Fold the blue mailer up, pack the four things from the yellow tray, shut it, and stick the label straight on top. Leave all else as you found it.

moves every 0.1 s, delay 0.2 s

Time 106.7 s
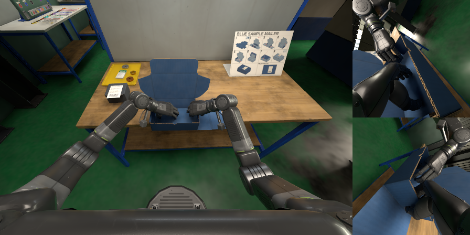C553 R526639360500588548400500499012t515531625i523557625m504558624r488558621l472557609e572625274 L487644357503595532400503500072t515496624i521410626m504410625r488409622l473407608e414611287 E500552

R509459484502502504500m500508501l501508500e505499500
R515476482505503508500 Li503493499
R521494478508505512500
R525504477511506514500
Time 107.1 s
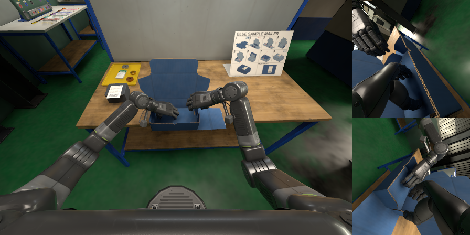C553 R527620355498587549400498499041t515518624i521574625m504575625r488575621l472575609e574622278 L487644357502595532400502500072t515497624i521410626m504410625r488409622l473407608e414611287 E500552

R527509476512507515500t500501500
R528510476512507516500 Li503492499
R527510476511507516500e495515435
R527511477511507516500e489511437
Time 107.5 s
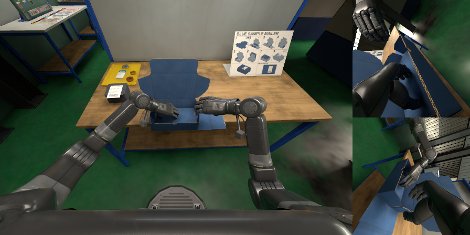C553 R535619346488579560402480505042t515518625i521575625m504575626r488576621l473577609e578630259 L487644357502595532400502500072t515497625i521410625m504410625r488409622l473407608e414611287 E500552

R527512477512507516500e488506438 Lt503502500
R526513478512507515500e496500440 Li503492500
R524516481512507515500e496496445 Lt503503500
R522520484511507515500e496494453
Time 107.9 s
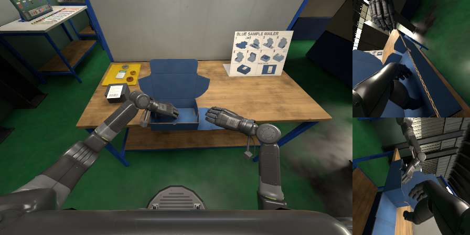C553 R545622337478564573409459509041t515519625i521575625m504575626r488576621l473577609e575634234 L487644358501595532400502499072t515497625i521410625m504410625r488409622l473407608e414611288 E500552

R519525488512508516500e491495462
R516528491512508516500e487497472
R514533494512507516500e483499483 Li503491500
R512536497512507515500e482501494 Lt503503499
